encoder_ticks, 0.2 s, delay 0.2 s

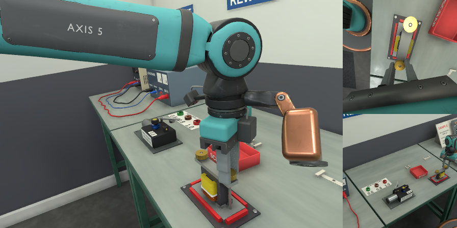R joints 29 -18 122 0 76 50, 416 -194 101, 0 0 -100, 98 20 0, 26. Camera 129 -408 357, 58 74 -34, 75 -65 -12
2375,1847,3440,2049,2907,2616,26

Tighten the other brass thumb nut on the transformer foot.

2376,1846,3440,2051,2906,3271,0
